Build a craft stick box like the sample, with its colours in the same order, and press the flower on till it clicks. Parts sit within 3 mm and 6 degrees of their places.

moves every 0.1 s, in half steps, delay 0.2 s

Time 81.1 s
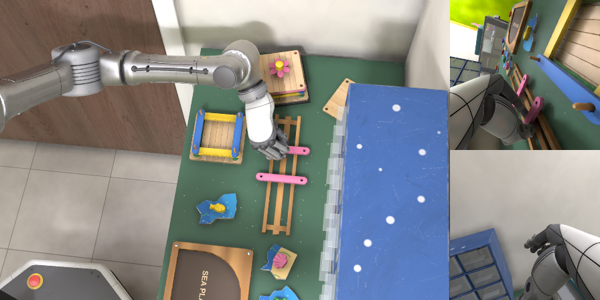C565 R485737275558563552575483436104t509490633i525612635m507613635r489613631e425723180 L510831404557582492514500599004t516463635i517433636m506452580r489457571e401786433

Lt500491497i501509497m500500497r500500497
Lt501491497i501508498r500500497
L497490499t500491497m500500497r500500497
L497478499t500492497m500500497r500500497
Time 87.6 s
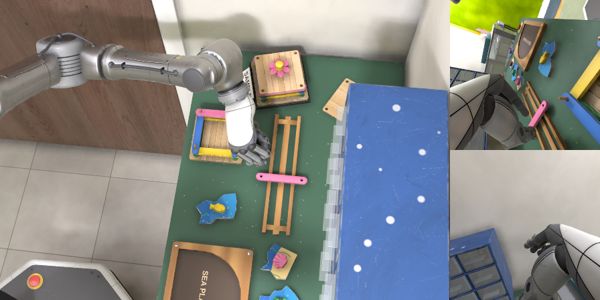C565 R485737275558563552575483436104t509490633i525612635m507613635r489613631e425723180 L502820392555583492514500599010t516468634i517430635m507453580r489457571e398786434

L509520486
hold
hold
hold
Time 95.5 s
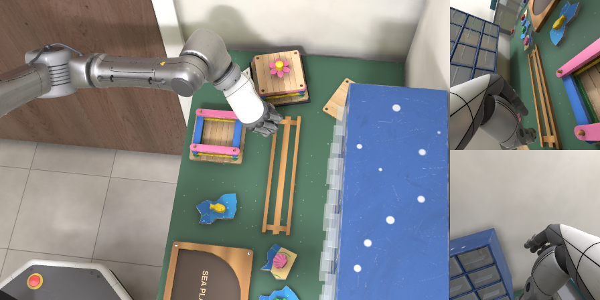C565 R485737275558563552575483436104t509490633i525612635m507613635r489613631e425723180 L509817417552582524459499591014t515470634i516428635m507453580r489457571e390791433

L611498535503458497500
L611500535503458497500
L613500534503458497500
L603510532503458497500
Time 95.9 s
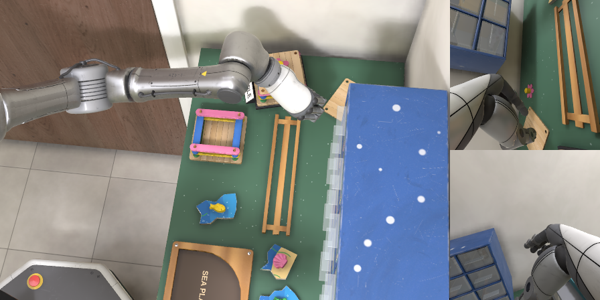C565 R485737275558563552575483436104t509490633i525612635m507613635r489613631e425723180 L532818425544582538435499576014t515470634i516428635m507453580r489457571e410791422

L588524527503460497500
L561534519503466497500
L533528508503478497500
L513520501503488497500
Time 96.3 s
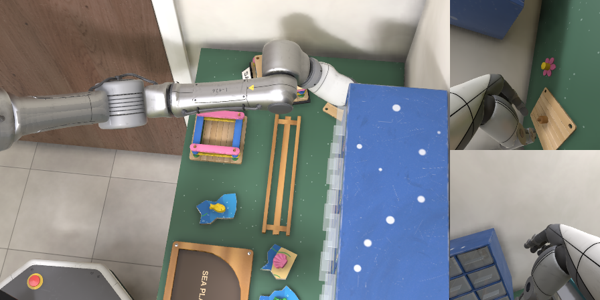C565 R485738275558563552575483436104t509490633i525612635m507613635r489613631e425723180 L550822432532581548417500556014t515470634i516428635m507453580r489457571e428786409

hold
hold
hold
hold
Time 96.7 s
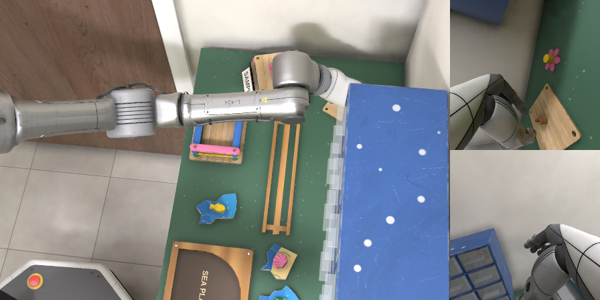C565 R485737275558562552575483436104t509490633i525612635m507613635r489613631e425723180 L552825432531580551414500552014t515470634i516428635m507453580r489457571e430786406

L497508499
L497518499
L497526499
L497524499
L497520499
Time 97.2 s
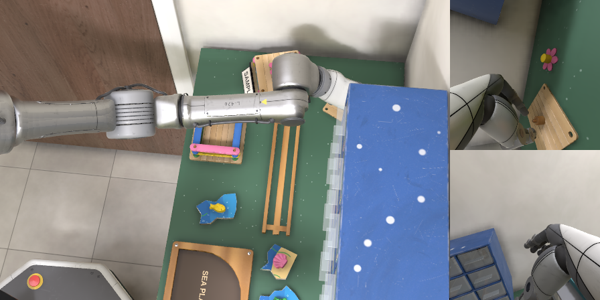C565 R485737275558563552575483436104t509490633i525612635m507613635r489613631e425723180 L552827432531580551414500552014t515470634i516428635m507453580r489457571e430787405

L497514499
hold
hold
hold
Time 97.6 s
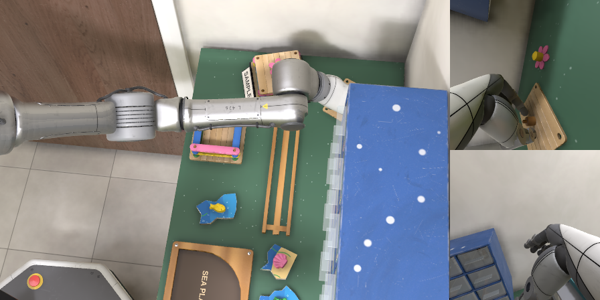C565 R485737275558563552575483436104t509490633i525612635m507613635r489613631e425723180 L552832432531580551414500552014t515470634i516428635m507453580r489457571e430787404

hold
Lt500499500i500501500
Lt501496500i501504500
Li500504500
Lt501496500i500504500
Lt501497500i500504500
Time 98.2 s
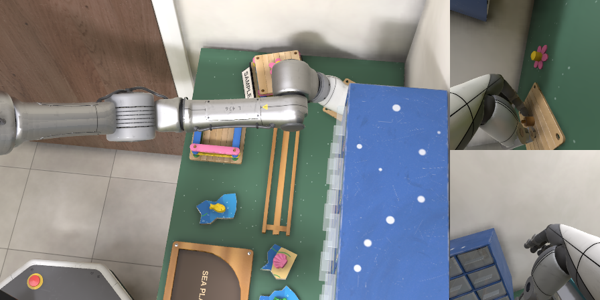C565 R485737275558563552575483436104t509490633i525612635m507613635r489613631e425723180 L552832432531580551414500552009t516467634i517431635m507453580r489457571e430787404

Lt500497500i500504500
Lt500497500i500504500
Lt500499500i500499500
Lt500497499i501504499m500500499
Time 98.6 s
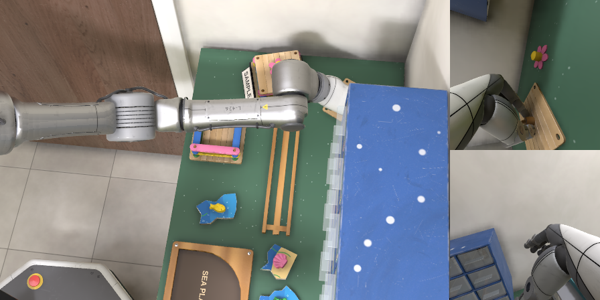C565 R485737275558563552575483436104t509490633i525612635m507613635r489613631e425723180 L552832432531580551414500552005t516464634i517434635m507452580r489457571e430787404

Lt500493497i501508497m500500497r500499497
L498496501t501490496i502512496r500500497
L498486501t501490497m500500497r500500497
L497470497500502500500t501490497i502509497m500500497r500500497
L487450488500510500500t500490497i501509497m500500497r500500497
L470436478498520501500t501490497m500500497r500500497
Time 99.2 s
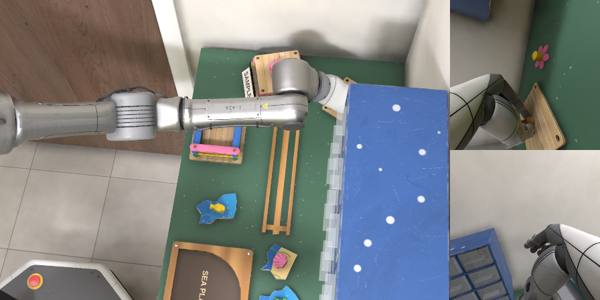C565 R485737275558563552575483436104t509490633i525612635m507613635r489613631e425723180 L552829432531580551415500552003t516463633i517436635m507452576r489456567e430787405

L445436460498528501500t501490497m500500497r500499497e450518537
L421448443500534500500
L404470437500538500500t501490497m500500497r500499497
L396488440499538503500
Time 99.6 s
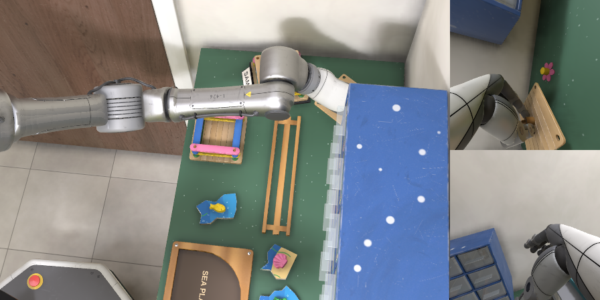C565 R485737275558563552575483437104t509490633i525612635m507613635r489613631e425723180 L542818424540580545425500566003t516463633i517436635m507452573r489456564e420791413

L391498449499538503500t501490497m500500497r500499498
L390500456498538501500
L388498467498538501500t501490497m500500497r500499499e409502552
L385498477498538501500e409492552
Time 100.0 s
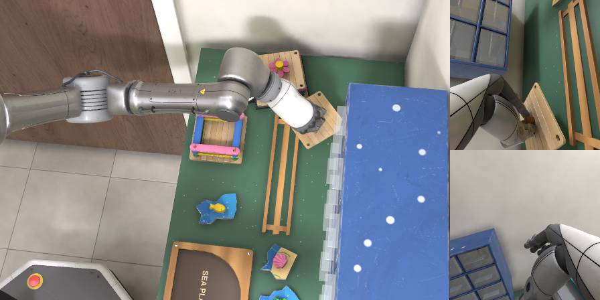C565 R485737275558562552575483437104t509490633i525612635m507613635r489613631e425723180 L521816413550580534445500583003t516463633i517436635m507452570r489454561e400795423

L383500489499538503500e408482556
L383500498497538503500e405470560
L380500507497538503500e405460560
L381498515498538501500e406454555
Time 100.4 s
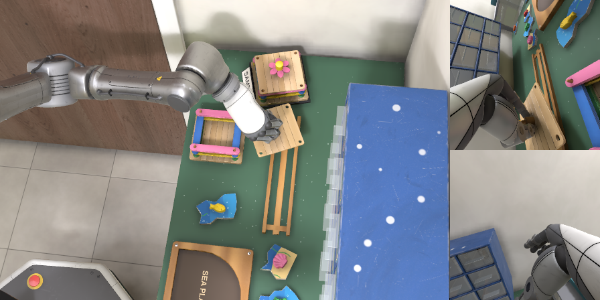C565 R485737275558562552575483437104t509490633i525612635m507613635r489613631e425723180 L498816410557580519468500595003t516463633i517436635m507452568r489454561e380792434

L390500522498538501500e416452549
L404502523498538501500e434454539
L435504520499530503500
L464506512499520503500
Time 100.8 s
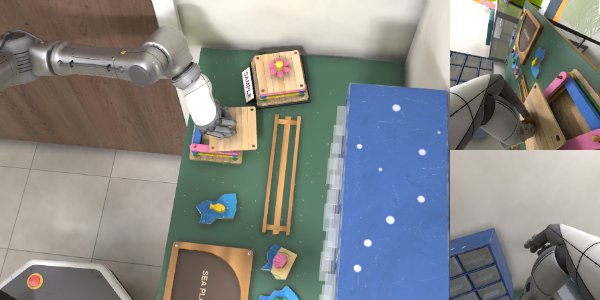C565 R485737275558562552575483437104t509490633i525612635m507613635r489613631e425723180 L477816413560580504494500600003t516463633i517436635m507452568r489454561e362783444

L485504506
L494500500500504500500
hold
hold
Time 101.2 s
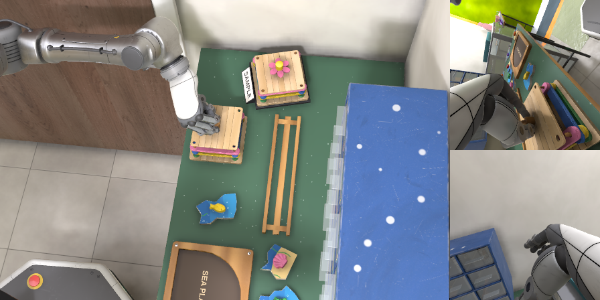C565 R485737275558563552575483436104t509490633i525612635m507613635r489613631e425723180 L472818414560580498503500600003t516463633i517436635m507452568r489454561e359781446

L497500499498498501500
L499504496496498500500
L499504496497498499500
hold
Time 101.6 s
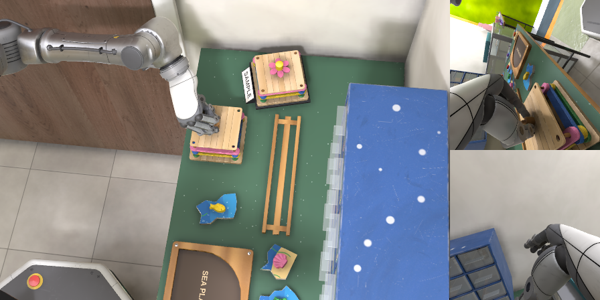C565 R485737275558563552575483436104t509490633i525612635m507613635r489613631e425723180 L472818414559580497502502600003t516463633i517436635m507452568r489454561e359781445

L497504499
L497508499
L497512499
L497510499
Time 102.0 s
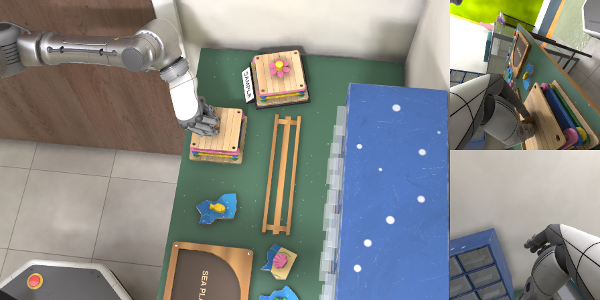C565 R485737275558563552575483436104t509490633i525612635m507613635r489613631e425723180 L472820414560580497502502600003t516463633i517436635m507452568r489454561e359782445

L497506499
hold
hold
L499498498
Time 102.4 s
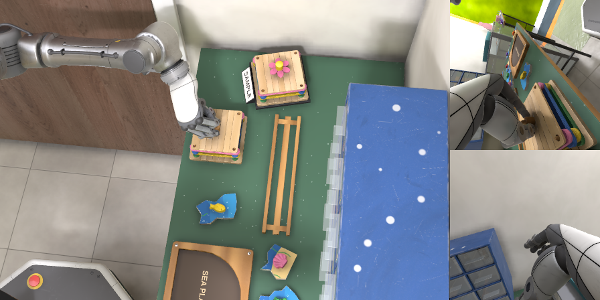C565 R485737275558563552575483436104t509490633i525612635m507613635r489613631e425723180 L472821414560580497502502600003t516463633i517436635m507452568r489454561e359783444

Lt501493498i501507498
Lt500497499i500502499
Lt500501500i500499500
hold
Lt500501500i500499500
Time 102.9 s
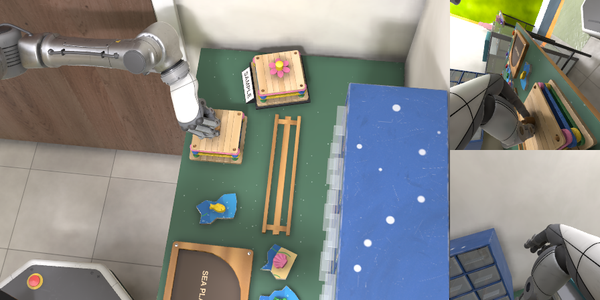C565 R485737275558563552575483436104t509490633i525612635m507613635r489613631e425723180 L472822414560580497502502600005t516464633i517435635m507452568r489454561e359783444

Lt500501500
Lt500503500i500497500
Lt500504500i500497500
Li500496500m500500502r500501502
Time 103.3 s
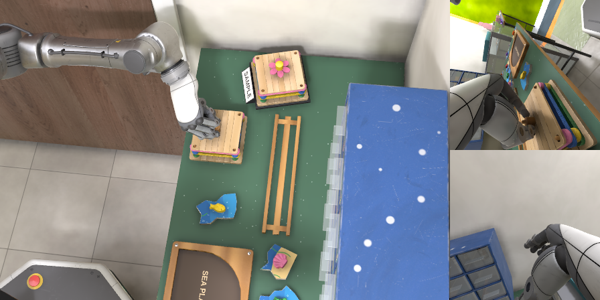C565 R485737275558563552575483436104t509490633i525612635m507613635r489613631e425723180 L472822414560580497502502600007t516466634i517434635m507452568r489454561e359783444

Lt499503500i499497500m500500504r500501506
Li499497500m500501504r500501506
L499494498m500501508r500501506
L506490498500498500500t500501501m500500505r500501505
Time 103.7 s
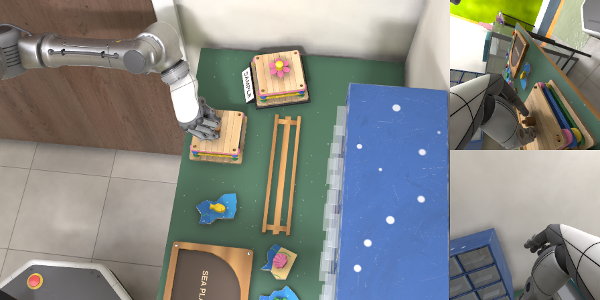C565 R485737275558563552575483436104t509490633i525612635m507613635r489613631e425723180 L472822414560580497502502600013t515470634i516429635m507452571r489455566e359783444

L524490495500496500500m500500504r500501504
L548494491500496500500m500500502
L578496486500494500500m500500502
L601496483502492499500m499500502
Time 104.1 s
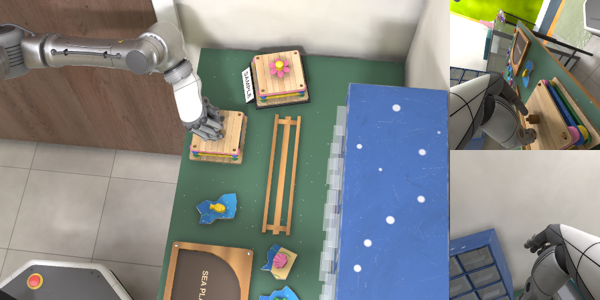C565 R485737275558563552575483436104t509490633i525612635m507613635r489613631e425723180 L477820413560580498500502600014t515471634i516428635m507453577r489456571e364783444

L613496481502492499500m499500502
L615496480502492499500m500500502
L615496480502492499500e614508463
L615496480502492499500e614504456
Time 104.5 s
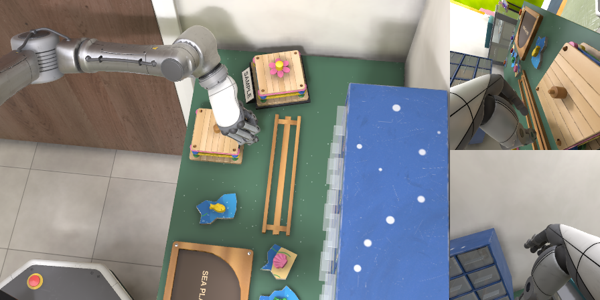C565 R485737275558563552575483436104t509490633i525612635m507613635r489613631e425723180 L499820410559581502495502600014t515471634i516428635m507454579r489456571e385785440

L615496480502494499500e614496452
L615496480502494499500
L617496479502492499500
L615496480501492497500
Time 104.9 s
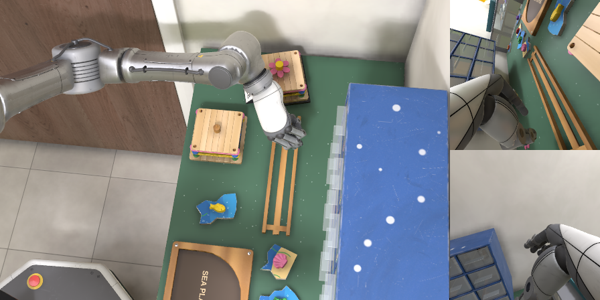C565 R485737275558563552575483436104t509490633i525612635m507613635r489613631e425723180 L523820406559581505491501600014t515471634i516428635m507453579r489456571e407784431

L610498479501492497500
L600500481502492499500
L576512485502492499500
L549522489502494499500
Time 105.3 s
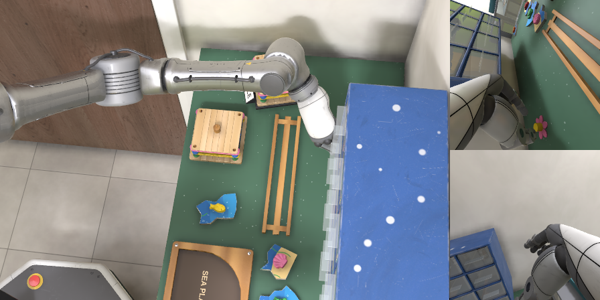C565 R485737275558563552575483436104t509490633i525612635m507613635r489613631e425723180 L546821403558581508486501599014t515471634i516428635m507453579r489456571e429778419

L522528496
L506522500
L497514499
hold
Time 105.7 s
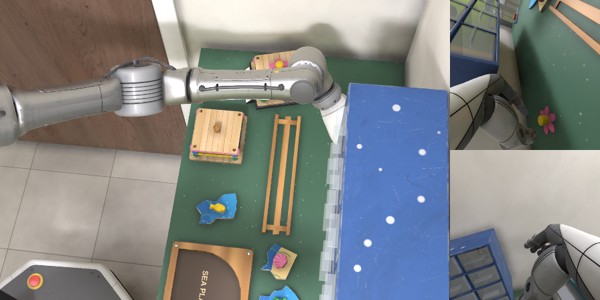C565 R485737275558563552575483436104t509490633i525612635m507613635r489613631e425723180 L553826402558581510483500599014t515471634i516428635m507453579r489456571e436775413

hold
hold
L496506500
L494514500499500498500
L494520500
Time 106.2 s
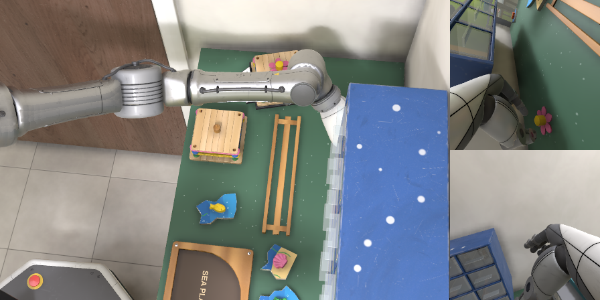C565 R485737275558563552575483436104t509490633i525612635m507613635r489613631e425723180 L553827402558581510483500599014t515471634i516428635m507453579r489456571e436775412

L496518500
L497514499
L499508498
L499502498
